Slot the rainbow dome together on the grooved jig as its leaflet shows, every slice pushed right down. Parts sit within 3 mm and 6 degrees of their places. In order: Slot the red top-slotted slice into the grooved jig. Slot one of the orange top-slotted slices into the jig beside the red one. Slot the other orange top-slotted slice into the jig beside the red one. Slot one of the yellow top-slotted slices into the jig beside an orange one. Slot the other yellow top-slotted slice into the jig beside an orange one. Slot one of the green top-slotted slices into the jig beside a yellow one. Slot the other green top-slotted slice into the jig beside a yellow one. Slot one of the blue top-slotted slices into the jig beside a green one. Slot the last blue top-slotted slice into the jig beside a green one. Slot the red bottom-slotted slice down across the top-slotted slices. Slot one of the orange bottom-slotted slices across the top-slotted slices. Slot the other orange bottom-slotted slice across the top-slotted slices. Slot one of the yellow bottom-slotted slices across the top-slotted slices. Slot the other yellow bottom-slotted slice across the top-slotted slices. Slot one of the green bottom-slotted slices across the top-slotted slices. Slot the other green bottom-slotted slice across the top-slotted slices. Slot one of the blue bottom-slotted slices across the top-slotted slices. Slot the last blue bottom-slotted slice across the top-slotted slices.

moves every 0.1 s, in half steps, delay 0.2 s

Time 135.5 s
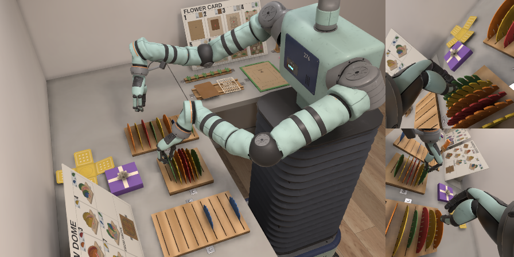C541 R444699514500600501476501403016t512525605i517554605m504554605e505681572 L468720468501600499592500539000t512467604i517457606m503455605e540666422

L503498500
L501502499499498499500
L501504499
L503504500
L504504502501500499500
L504504502503500492500
L504502502507500486500
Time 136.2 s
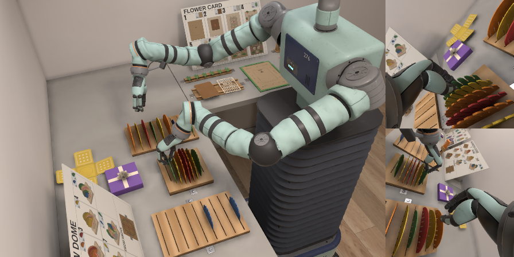C541 R444699514500600501476501403016t512525605i517554605m504554605e505681572 L468721468502600498592499540000t512467604i517457606m503455605e540667423

L503500500510500484500
L503500497510500481500
L503502497510500481500
L503502497511498482500
L504504496511498485500i500504498m501503498
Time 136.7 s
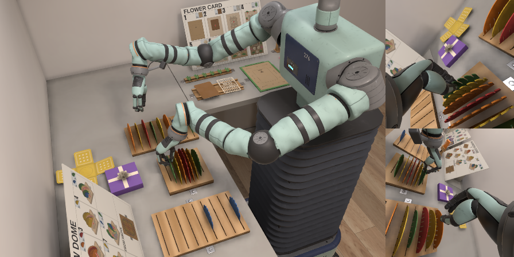C541 R444699514500600501476501403016t512525605i517554605m504554605e505681572 L469723468515599505590484540000t512467604i517457606m503455605e539666425

L506504498508500491500
L504500499502500496500
hold
hold
Lt501493498i500503499m500502499
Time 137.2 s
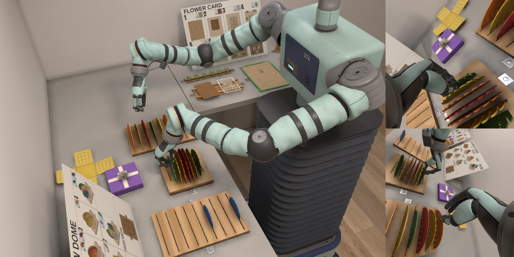C541 R445699514500600501476501403016t512525605i517554605m504554605e505681572 L470724468527596512588471539000t512468604i518457605m504456604e539666427

L504496499t500498500i500501500m500501500
Lt500501500i500499500m500499500
L501494499t500501500i500499500m500499500
L499488499t500501500i500498500m500498500
L497478497t500502500i500497500m500497500
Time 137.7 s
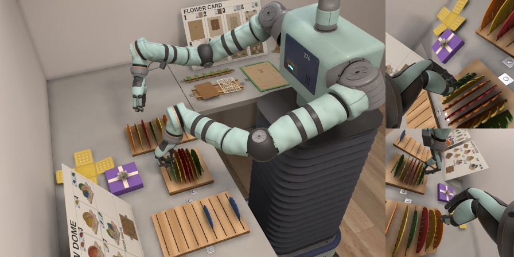C541 R444699514500600501476501403016t512525605i517554605m504554605e505681572 L470724468527596512588471539000t512469605i518457606m504455605e539666427

L497468497t500505500i500493500m500495500
L500458494t500503500i500493500m500495501
L518448481499500501500
L540446467498500504500
L567462446498502510500t501500500e538486410
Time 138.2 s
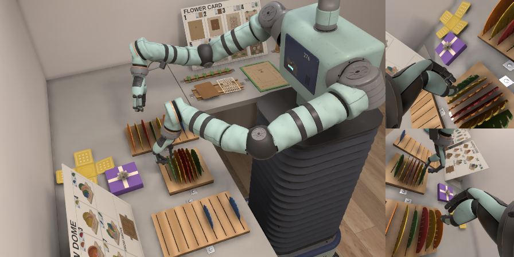C541 R444699514500600501476501403016t512525605i517554605m504554605e505681572 L468718467526596511588471539010t512473605i518450605m504450605e538663426

L591482431493504514500
L602494426493504517500m500499500
L605498426493504517500
L604498427492506515500
L602498428492506515500
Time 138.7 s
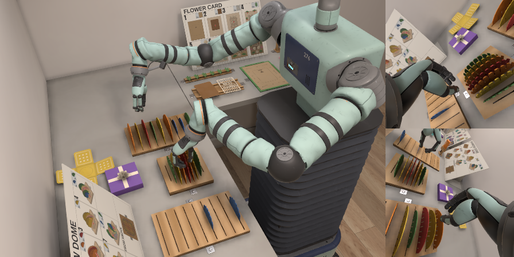C541 R445699514500600501476501403016t512525605i517554605m504554605e506681572 L487710452515599507591484538012t513473605i518448605m504448606e552661401

L601500427492504515500
L599506428493504514500
L583528443495504512500
L559552461495502510500
L531562481
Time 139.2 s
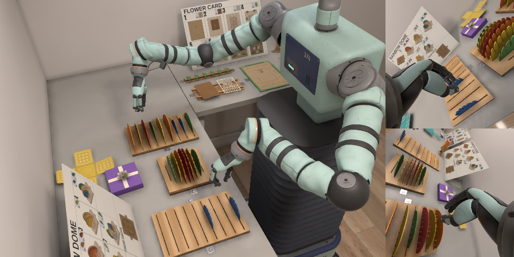C541 R445699514500600501476501403016t512525605i517554605m504554605e506681572 L515710432498600500594502534012t513473605i518448605m504448606e582658380

L510560494
L503546500
L501528501
L504512502
hold
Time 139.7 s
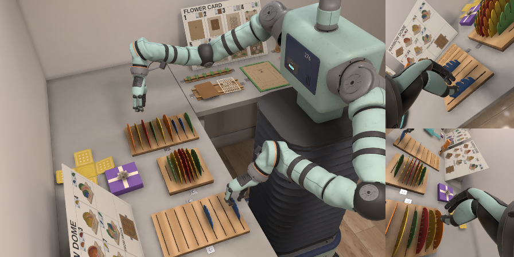C541 R444699514500600501476501403016t512525605i517554605m504554605e505680572 L522726426494600498594506533012t513473605i518448605m504448606e593665379

hold
hold
hold
hold
L500496503
L498496504
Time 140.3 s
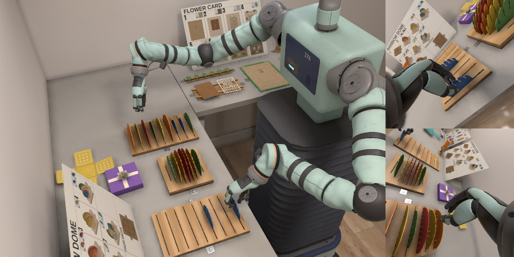C541 R445699514500600501476501403016t512525605i517554605m504554605e505680572 L523727427494600498594506533012t513473605i518448605m504448606e593666379

hold
hold
hold
L501500499500502503500
L503502497
hold
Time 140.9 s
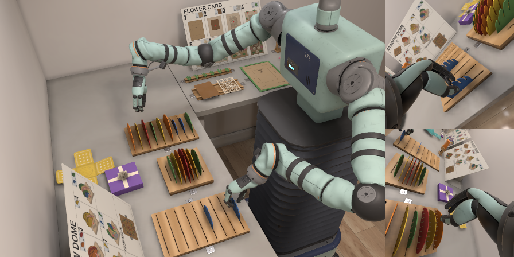C541 R445699514500600501476501403016t512525605i517554605m504554605e505680572 L522727427494600498594506533012t513473605i518448605m504448606e593666379

hold
hold
Lt500494500i500505500m500506500
hold
Lt500494500i500506500m500506500
Lt500494500i500506500m500506500
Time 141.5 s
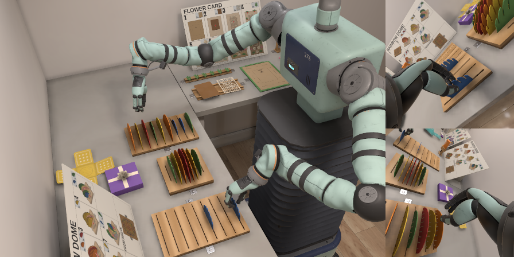C541 R445699514500600501476501403016t512525605i517554605m504554605e505680572 L522728426493600498594507532007t513471605i518450606m504451606e594666379

L501488501t500497499m500501499
L500474500t500494497i499503498m500502498
L500452500t501490496i499505497m500503498e492468491
L501428501t501491497e491454487
L496408511e481452490
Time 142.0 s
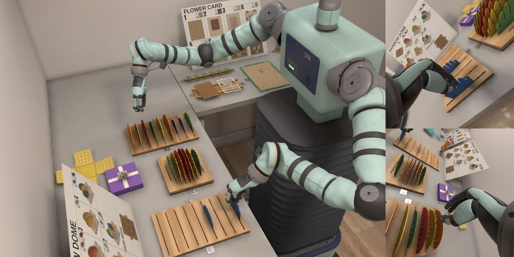C541 R445699514500600501476501403016t512525605i517554605m504554605e505680572 L522724426493600498594507532000t513466604i518455606m504455605e594665379

L488396529499500501500e460460500
L475412559498500504500e427482517
L460450594498500504500e390522544
L450480613497500505500
L449492617498500507500
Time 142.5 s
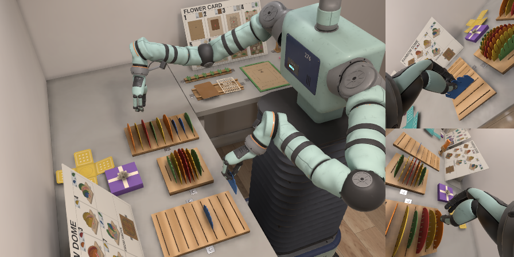C541 R445698514500600501476501403016t512525605i517554605m504554605e505681572 L518701436491600497594510532000t513465604i518455605m504455605e584655378

L452496617498500507500
L453498619498502507500
L458514606498502507500
L468542584498500507500e458530580
L481560554500500506500e483530553
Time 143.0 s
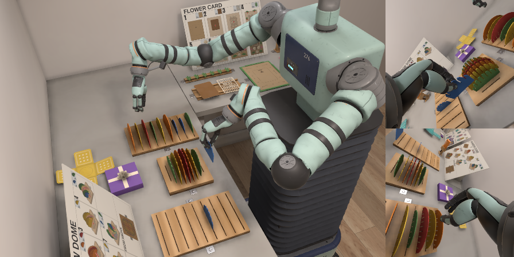C541 R444699514500600501476501403016t512525605i517554605m504554605e505681572 L502701468486599494594515532000t513465604i518455605m504455605e552666403

L493566522e501528523
L501558501
L504540496
L503522497
L501508499
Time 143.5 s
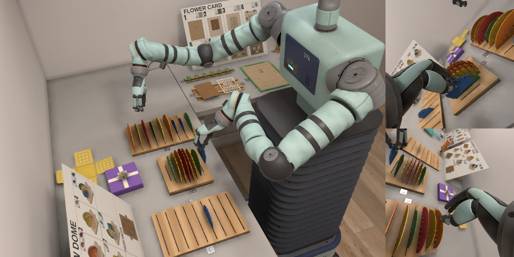C541 R444699514500600501476501403016t512525605i517554605m504554605e505681572 L498717478483598493593518532000t513465604i518455605m504455605e547674416

hold
hold
hold
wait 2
L506496498
hold
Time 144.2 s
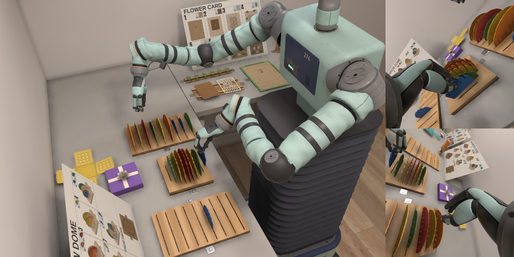C541 R444699514500600501476501403016t512525605i517554605m504554605e505681572 L498719478483598494593518532000t513465604i518455605m504455605e548675416

hold
L501498499
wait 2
L503502500497500503500
L501506501493502507500
L500510503488502508500
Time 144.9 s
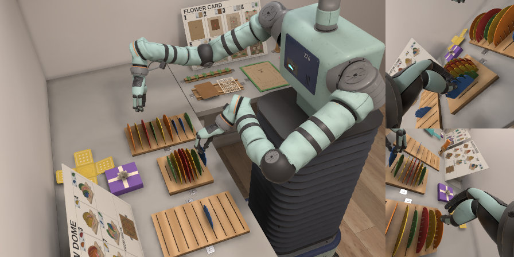C541 R444699514500600501476501403016t512525605i517554605m504554605e505681572 L498719477483598493593519532000t513465604i518455605m504455605e548675415

L501512501488502508500
L501512501491500505500
L503512500494500502500
L503506500
L501500499
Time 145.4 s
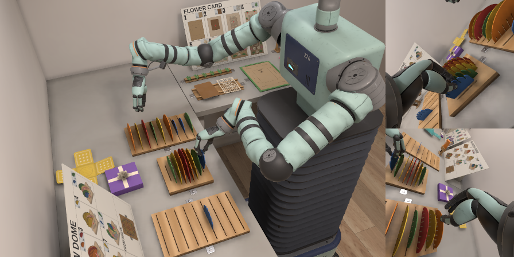C541 R444699514500600501476501403016t512525605i517554605m504554605e505681572 L498723478477596485592526528000t513465604i518455605m504455605e548678419

hold
hold
hold
L503500500
L503502500
L501504499e496494501
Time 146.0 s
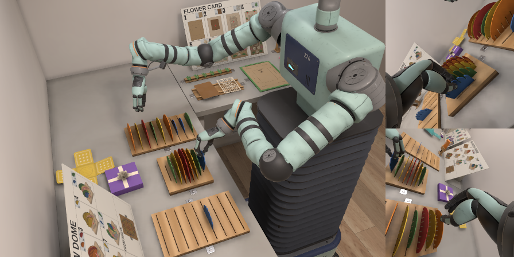C541 R444699514500600501476501403016t512525605i517554605m504554605e505681572 L498724478477596484592527528000t513465604i518455605m504455605e548678419

L499506499500500503500e496492501
L497504500500500506500
L499502501499500508500
L501504499499502517500
L502508496500502524500
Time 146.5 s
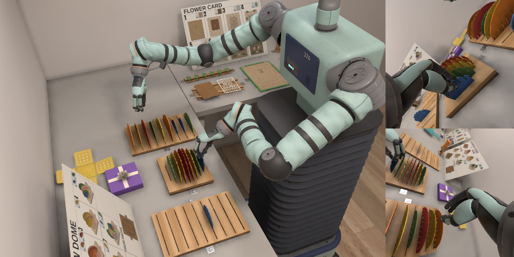C541 R444699514500600501476501403016t512525605i517554605m504554605e505680572 L497726478474595484591530528000t513465604i518455605m504455605e548678420

L502508496500502521500
L502508496502502514500
L502506496501502507500t500493498m500504498
hold
hold
